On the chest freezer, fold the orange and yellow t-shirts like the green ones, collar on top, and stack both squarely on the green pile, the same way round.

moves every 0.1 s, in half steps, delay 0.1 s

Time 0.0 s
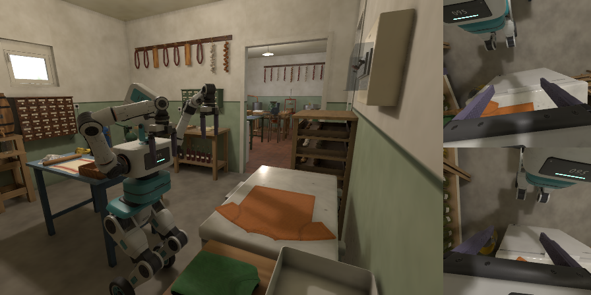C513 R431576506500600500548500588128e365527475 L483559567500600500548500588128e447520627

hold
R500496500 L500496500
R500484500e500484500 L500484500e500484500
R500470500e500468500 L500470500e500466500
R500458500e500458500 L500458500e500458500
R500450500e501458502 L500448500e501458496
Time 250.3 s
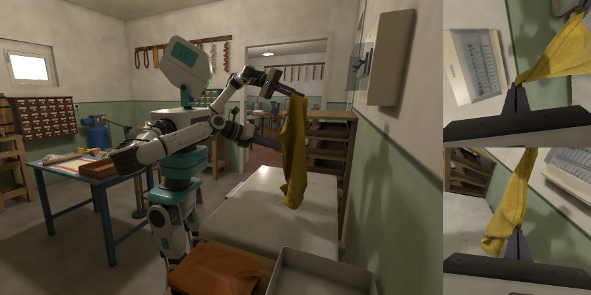C513 R556547456591537519535459415002e434543405 L586503485580539455466592519002e525480591

R500476492480504505500 L509502521501502502500
R502476494478504504500 L507504521499504502500
R502476494479504502500 L505506520
R502476494480504499500 L506506522500502500500
R502474494480502497500 L507504521502502501500
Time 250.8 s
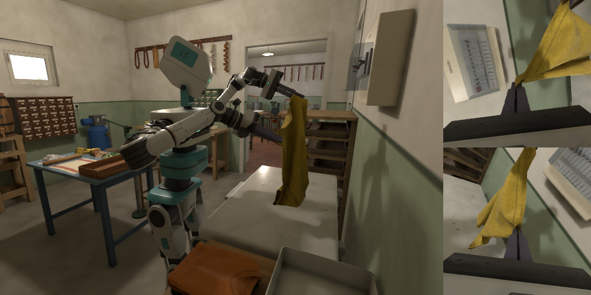C513 R557541454590543509533446423002e440540405 L588504491579540453465592520002e527481596

R503474497480502499500 L505504520502502501500e500502523
R504474495479504500500 L505506520500504500500e499502525
R503476497477502500500 L505506520
R503474497477502500500 L505506518499502502500
R502472494477502500500 L505506518499502502500
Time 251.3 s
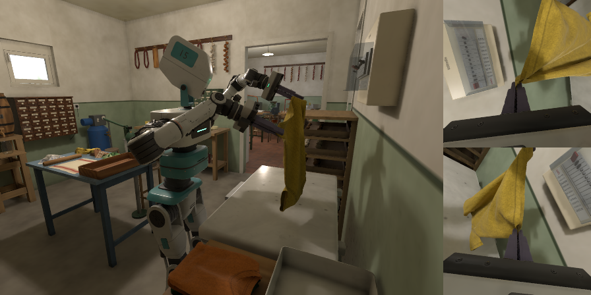C513 R557534453590543498531431435002e446535406 L589505496577540451466591522002e527482603

R503474497477502500500 L503508518
R504474499477502502500e523472508 L503508518502504501500
R505472497477502502500 L504508516
R503472497478502504500 L503510518499502502500
R504472499478502504500 L504510516499502502500
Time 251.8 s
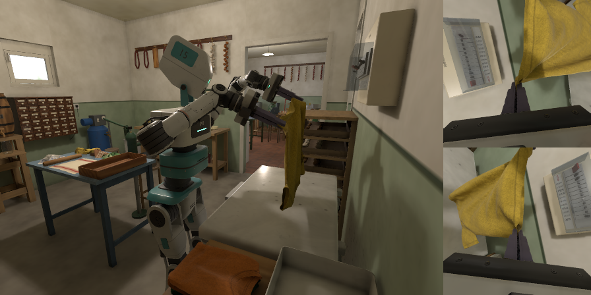C513 R558525452589543486532418452002e454527409 L591508502576541449466591523002e528485610

R504470499476502504500 L504508516500504500500
R506472500474502505500 L502508515
R506472500476500506500 L502508515500502500500
R506474500478500504500 L501508513501502502500
R504476499480500505500 L501508513501502502500
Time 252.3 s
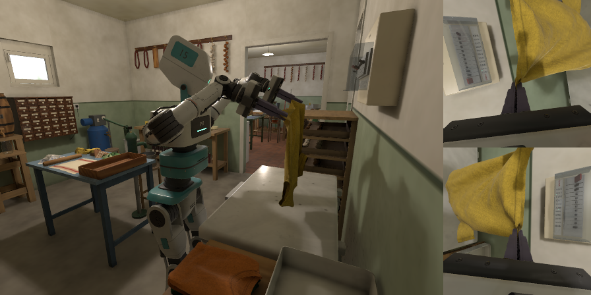C513 R560518452587542476535411470002e459521413 L591510505574542448466591524002e529487614

R504478501482500505500 L500508508500502500500
R503480503484502504500 L500506508500502500500
R503484503489502503500 L500504506
R504490501491500504500 L501504504
R502492499493498502500
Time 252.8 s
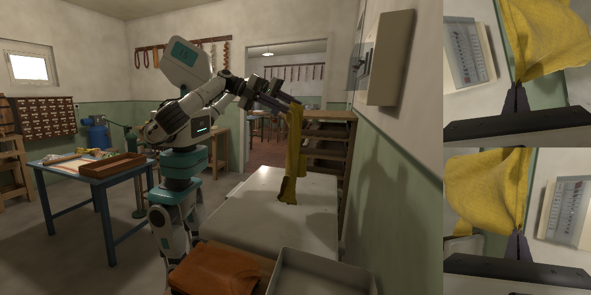C513 R561513452585542469539409483002e464515417 L592512508573542447466591525002e529489618

R500494500496500501500 L499500502
hold
hold
L500500500500502500500
hold
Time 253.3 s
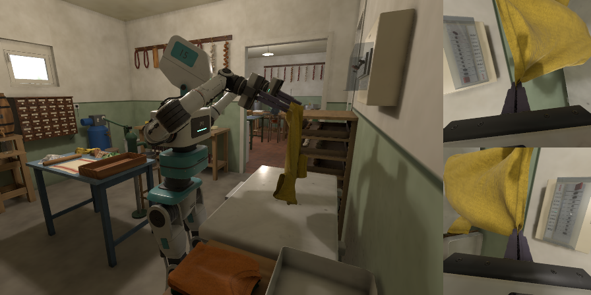C513 R561512452585542468539409485002e465514417 L591512508573542446466591525002e529489618

hold
hold
hold
hold
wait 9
R501500498504502499500 L498500499495496503500
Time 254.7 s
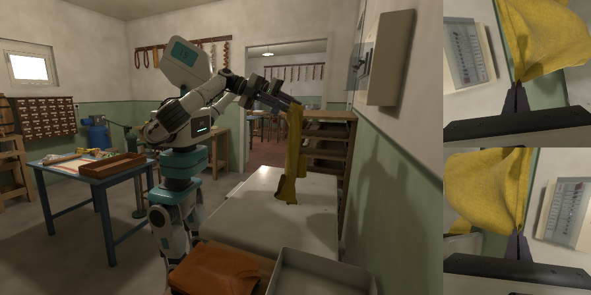C513 R561512452585542468539409485002e465514417 L591512508573542446466591526002e529489618

R501502498509504498500 L496500499492492508500
R501502496508502500500 L494502498496492507500
R500502494503498503500 L490502499500494506500
R498502491502496507500 L485504500502494507500
R499504489502494509500 L482504497504492507500
